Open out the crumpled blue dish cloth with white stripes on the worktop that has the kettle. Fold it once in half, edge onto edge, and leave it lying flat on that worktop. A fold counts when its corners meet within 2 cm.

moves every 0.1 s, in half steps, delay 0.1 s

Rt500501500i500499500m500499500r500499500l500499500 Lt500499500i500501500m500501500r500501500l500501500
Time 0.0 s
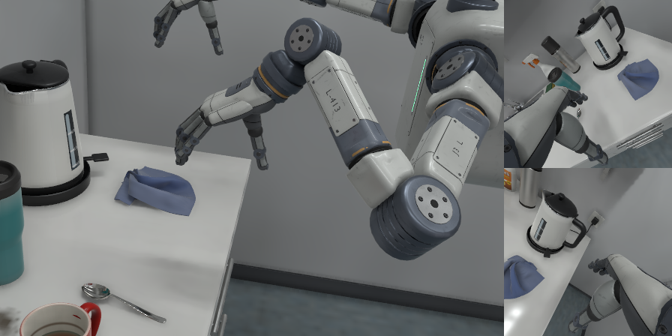C530 R479599533500600501401500511096t515488623i521606624m504606625r487607622l472604602e541574583 L501612448501600500599499488096t515512623i521394624m504394625r487393622l472396602e558597396

R499504498t500512501i500488501m500488500r500488500l500491505 L499502502500504500500t500489501i500512501m500512500r500512500l500509505
R496508495500496500500t500512501i500486501l500492504 L496506507500512500500t500488501i500514501r500512500l500508504
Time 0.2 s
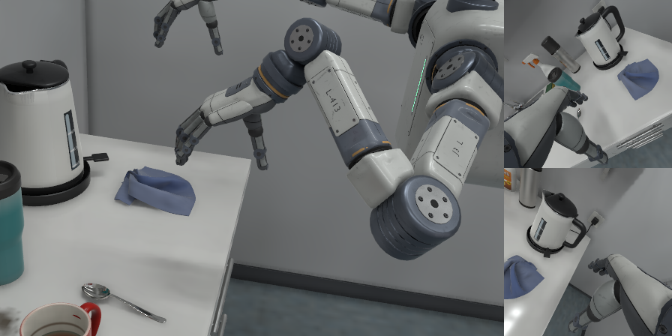C530 R479599533500600500401500511096t515492624i521601625m504603625r487603622l472602604e540574583 L501612448501600500599499487096t515509624i521399625m504397625r488397622l472398604e558597396

R495516491500494500500t500514501i500487501m500488500r500489500 L493510512500522500500t500486501i500513500m500512500r500512500
R493524489500492500500t500513500i500488500m500488500r500488500l501489503 L488516518500530500500t500487500i500512500m500512500r500512500l501511503
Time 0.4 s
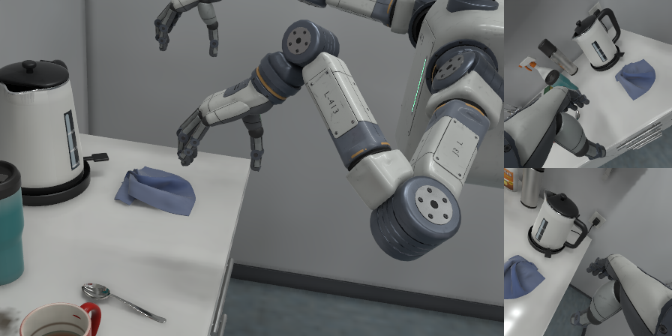C530 R478600532500600501400500509077t515501624i521591626m504594625r488595622l472594607e540575582 L501613450501600500598499479077t515500624i521409625m504406625r488406622l472406607e558597396

R490530486500490500500t500512500i500489500m500488500r500488500l500487502 L485520521500538500500t500488500i500512500m500512500r500512500l500513502
R489532484500488500500t500512500i500490500m500488500r500488500l500488501 L485522523501542502500t500488500i500512500m500512500r500512500l500512501
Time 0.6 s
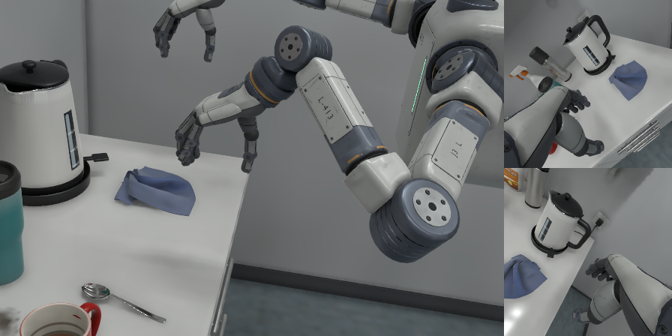C530 R477604531500600501400500505061t515509624i521584626m504586625r488586622l473586610e540576582 L499615452501600500594499466061t515491624i521417625m504414625r488414622l473414610e558599396

R489532484500488500500t500511500i500488500m500488500r500488500l500492499 L484522525501544502500t500489500i500512500m500512500r500512500l500508499
R489532484500490500500t500510500i500489500m500488500r500488500l500492499 L485522527500544500500t500490500i500505500m500512500r500512500l500508499
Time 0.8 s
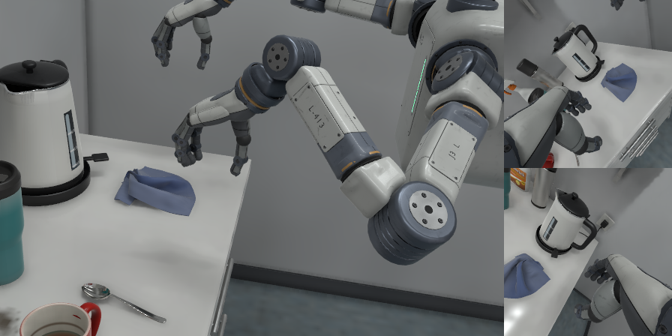C530 R476607529500600501400500500047t515516625i521577626m504579625r488579622l473579610e540578581 L497618455501600500587499451047t515485625i521424625m504421625r488421622l473421610e557600397

R489534482498488501500t500508500i500494500m500495500r500495500l500497500 L485522527500546500500t500492500i500505500m500505500r500505500l500503500
R489534484498488501500t500502500i500497500m500496500r500496500l500496500 L484522525501546502500t500498500i500503500m500504500r500504500l500504500
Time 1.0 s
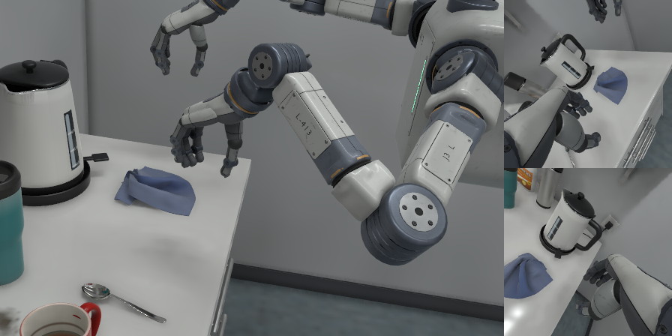C530 R475611527500600500400500496036t515521625i521571626m504572625r488573622l473575609e539580581 L496620458501600500577499436037t515479625i521427625m504428625r488427622l473425609e555602399

R489534484500488500500t500499500m500499500 L484522525501544502500t500501500i500501500m500501500
R489532484501488502500t500503499i500496499m500497499 L485522527500544500500t500495499i500503499m500504499
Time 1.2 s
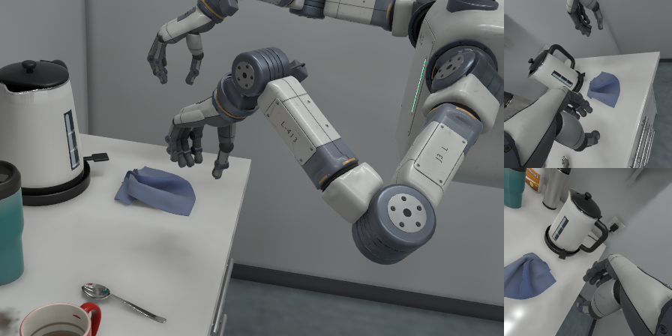C530 R474615525501600500400501491035t515521625i521570626m504572625r488572622l473574609e539582580 L494622461500600500565500424035t515479625i521429625m504429625r488428622l473426609e552604402

R489532484501490502500t500501500i500499500m500499500 L485522527498544501500t500499500i500501500m500501500
R490534486500490500500t500502500i500501500 L485522527499546502500t500494499i500503500m500502500
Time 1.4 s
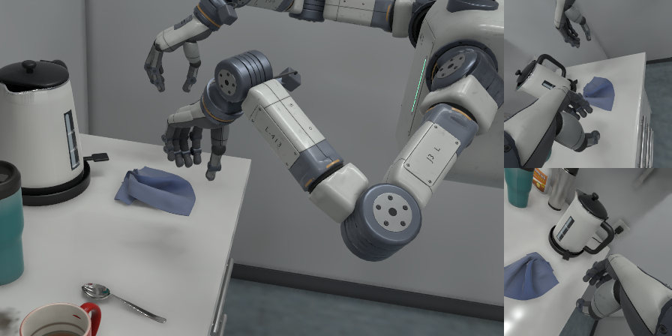C530 R472618523500600500401500487031t515523624i521568625m504570625r488571622l473573609e539583579 L492625464501600500551500414031t515476624i521430625m504430625r488429622l473427609e549606405

R488532487500488500500 L485522527501546502500t500501500i500499500m500499500
R488532487498488501500 L485524529500544500500
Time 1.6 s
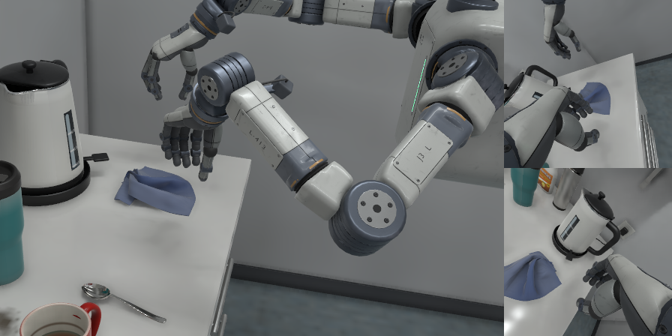C530 R471622522500600501402500483032t515523624i521570626m504571625r488571622l473573609e538585578 L491627467500600500535500406029t515475624i521431625m504430625r488429622l473427609e545607409

R490530486498488501500 L485524529500544500500i500499500
R490530486500488500500 L485522529500546500500
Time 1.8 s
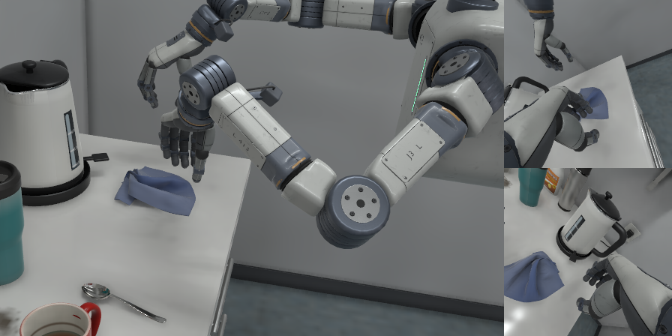C530 R470625520500600500402500478032t515524624i521570626m504571625r488571622l473573609e538587577 L489630470500600500519500402032t515477624i521429625m504429625r488429622l473427609e541607413

R488532487500488500500 L483522529498546501500
R488532487500488500500 L483524529499544502500
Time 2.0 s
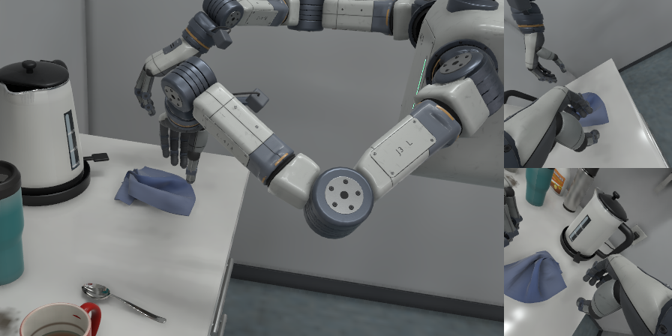C530 R468630519500600500404500472032t515524624i521570626m504571625r488571622l473573609e538588576 L487633474500600500497500400032t515477624i521430625m504429625r488429622l473427609e537607419

R488532487500490500500 L485524529501544502500
R488530487501490502500 L485524529500544500500
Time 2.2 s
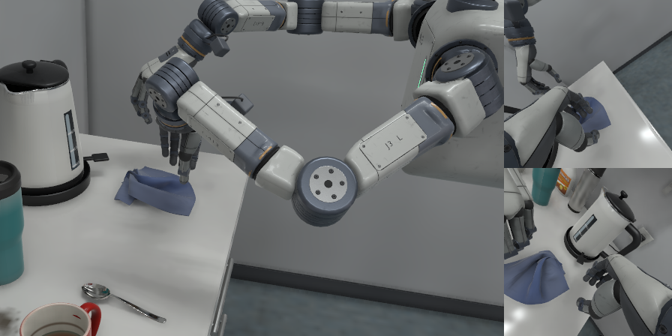C530 R467633517500600500405500470032t515524624i521570626m504571625r488571622l473573609e537590574 L485635476500600500484500401032t515477624i521430625m504429625r488429622l473427609e533606424

R488530487501488502500 L484524531500544500500
R489532489500488500500 L484524531500546500500
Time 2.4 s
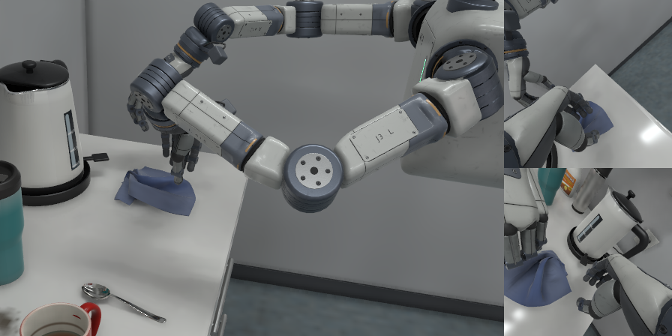C530 R466636516500600500406500465032t515524624i521570626m504571625r488571622l473573609e537591573 L484638480500600500468500405032t515477624i521430625m504429625r488429622l473427609e529604431

R489530491500488500500 L485522529500542500500
R491524490500490500500 L486520525499536502500
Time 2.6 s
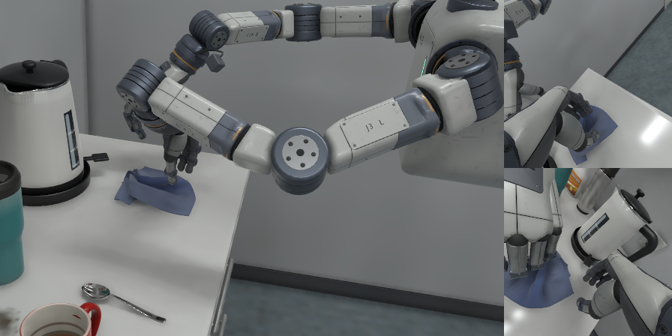C530 R465639515500600500408500461032t515524624i521570626m504571625r488571622l473573609e536592571 L482640483501600500452501412032t515477624i521430625m504429625r488429622l473427609e525602438

R492520492500494500500 L489516520499530502500
R494514493498494501500 L494510514500522500500
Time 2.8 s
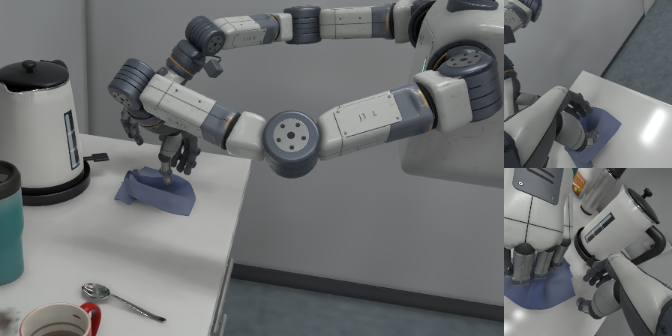C530 R464642514500600500409500459032t515524624i521570626m504571625r488571622l473573609e536593569 L481642486500600500442500418032t515477624i521430625m504429625r488429622l473427609e523599444

R497508497 L496506507500512500500
hold
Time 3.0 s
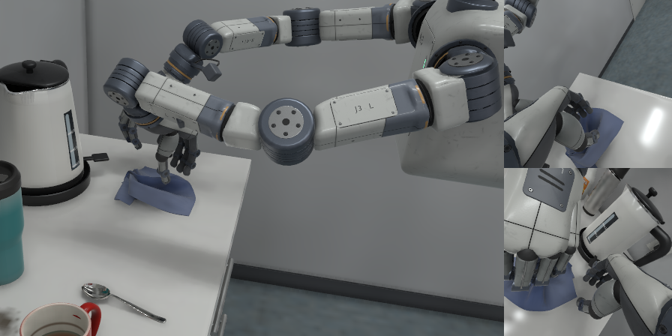C530 R464643513500600500410500457032t515524624i521570626m504571625r488571622l473573609e536594569 L480643486500600500438500422032t515477624i521430625m504429625r488429622l473427609e522597447

hold
R500502500 L502502499500500500500
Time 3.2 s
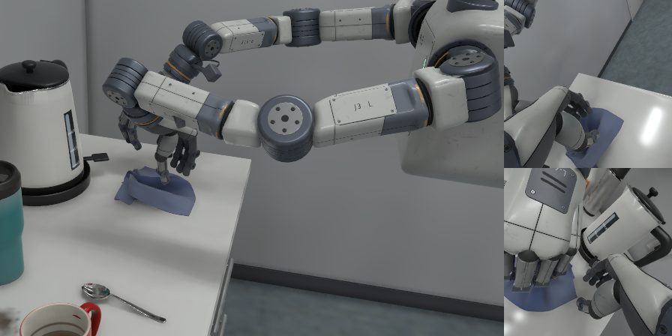C530 R464643513500600500410500457032t515524624i521570626m504571625r488571622l473573609e536594569 L480643486500600500438500422032t515477624i521430625m504429625r488429622l473427609e522597447

R503514495 L507514496
R505528488 L511528493
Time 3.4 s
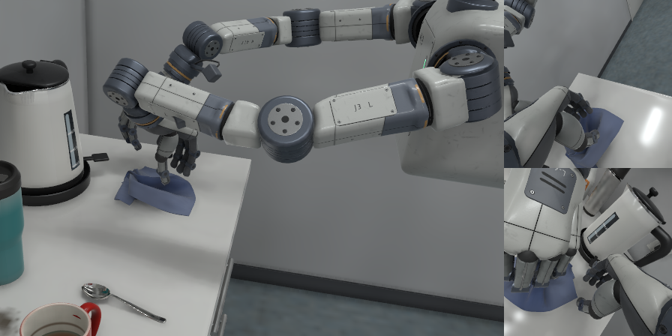C530 R464644513500600500410500457032t515524624i521570626m504571625r488571622l473573609e536594569 L481644486500600500438500422032t515477624i521430625m504429625r488429622l473427609e523598447

R508536485 L514536490
R508540485 L514538490
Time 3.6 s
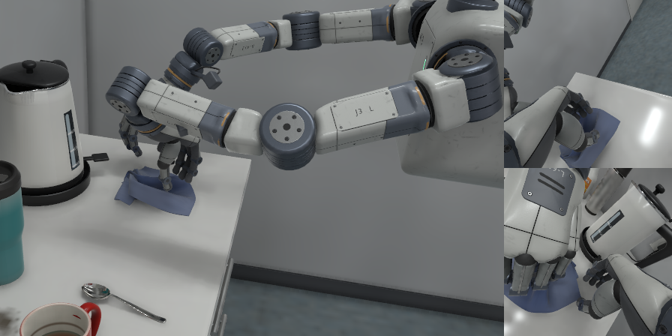C530 R465648511500600500410500457032t515524624i521570626m504571625r488571622l473573609e536596568 L482648485500600500438500422032t515477624i521430625m504429625r488429622l473427609e524601445

R506534490 L511534493
R501528496 L505526496
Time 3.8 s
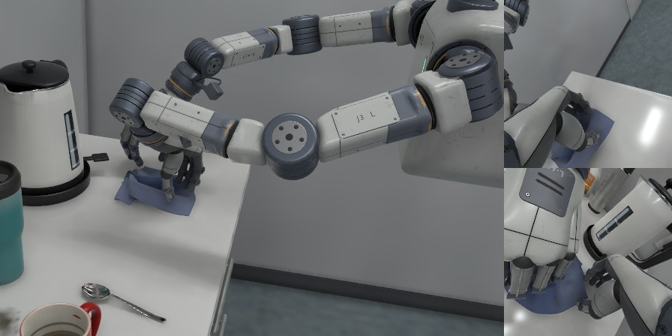C530 R465652510500600500410500457032t515524624i521570626m504571625r488571622l473573609e537598567 L483652484500600500438500422032t515477624i521430625m504429625r488429622l473427609e525603444

R500524500 L502524499
R502522499 L500522500
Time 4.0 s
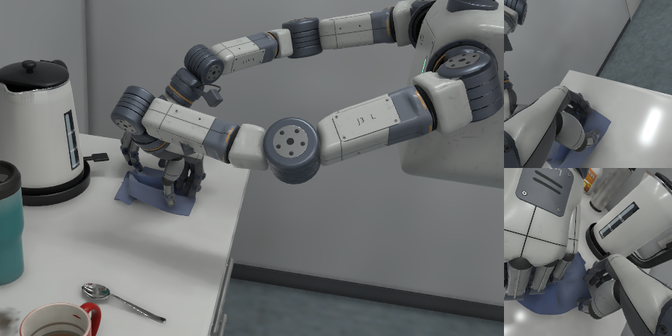C530 R465654510500600500410500457032t515524624i521570626m504571625r488571622l473573609e537599566 L484655484500600500438500422032t515477624i521430625m504429625r488429622l473427609e525604444

L500514500
R500504500 Lt500497500i500501500r500505500l500505500
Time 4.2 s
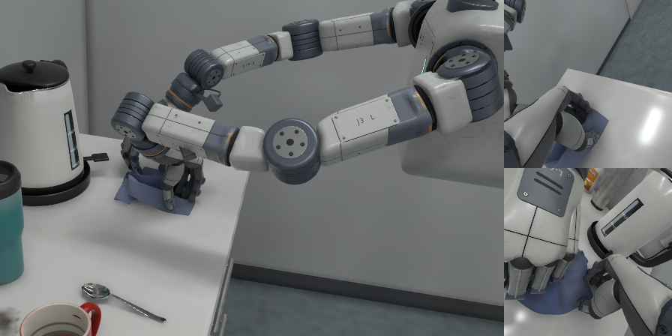C530 R465656510500600500410500457032t515524624i521570626m504571625r488571622l473573609e537600566 L484656484500600500438500422032t515477624i521430625m504429625r488429622l473427609e526604444

Lt500493499i500503500m500501500
Lt500492499m500502500
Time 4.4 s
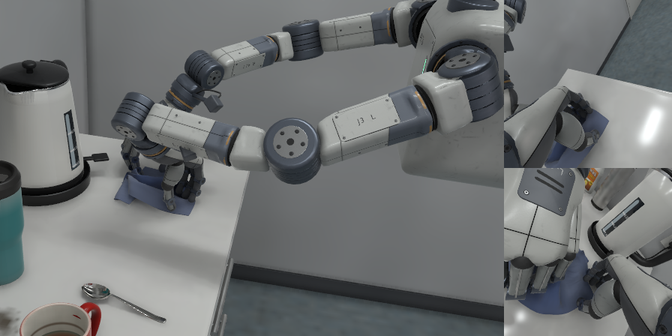C530 R465656510500600500410500457032t515524624i521570626m504571625r488571622l473573609e537600566 L484656484500600500438500422029t515474624i521430625m504430625r488433622l473431609e526604444

Lt500495499r500502500l500502500
R500502500 Lt500499500r500502500l500502500
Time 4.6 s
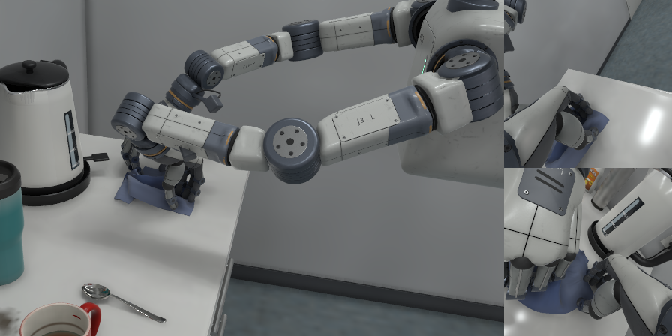C530 R465656510500600500410500457032t515524624i521570626m504571625r488571622l473573609e537600566 L484656484500600500438501422023t515470623i521432625m504431625r488435622l473432609e526604445

R500506500t500499500 Lt500502500m500501500r500502500l500503500
R498508501 Lt500503501r500502500
R498510501
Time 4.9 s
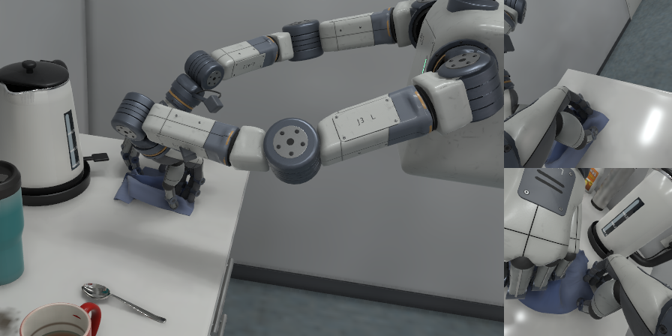C530 R465656510500600499410499457032t515523624i521570625m504571625r488571622l473573609e537600566 L484656484500600500438500422024t515471623i521432625m504432625r488436622l473434609e526604445

hold
Lt500501500
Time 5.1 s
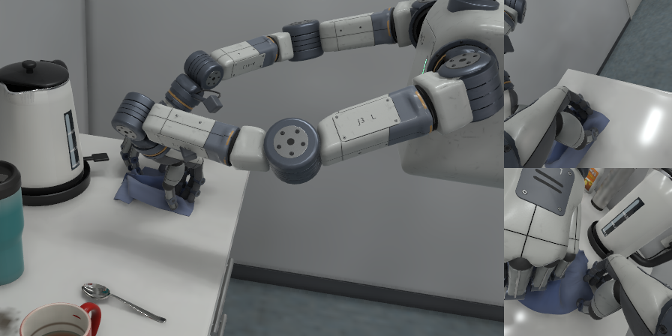C530 R465656510500600499410500457033t515522624i521570625m504571625r488571622l473573609e537600566 L484656484500600500438500422025t515472624i521433625m504432625r488437622l473435609e526604445

Rt500501500
Rt500505500i500495500m500495500r500494500l500495500 Lt500499500m500501500
Lt500495499i500503500m500502500
Ri500495500m500495500r500494500l500495500
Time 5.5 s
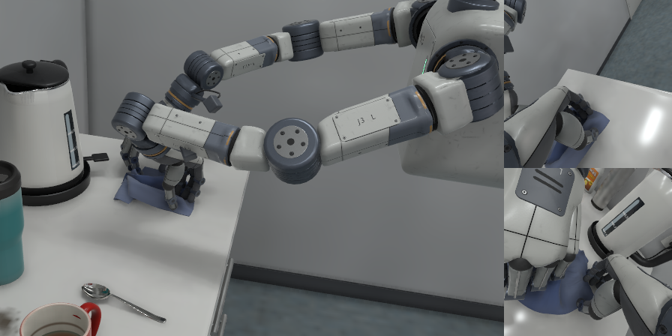C530 R465656510500600499410500457029t515524624i521568626m504568626r488568622l473570609e537600566 L484656484500600500438500422024t515472624i521433625m504432625r488437622l473435609e526605445

Rt500504500i500494500m500495500r500494500l500495500 Lt500495499r500501500l500501500
Rt500504500i500495500m500495500r500494500l500495500 Li500502500m500502500r500502500l500502500
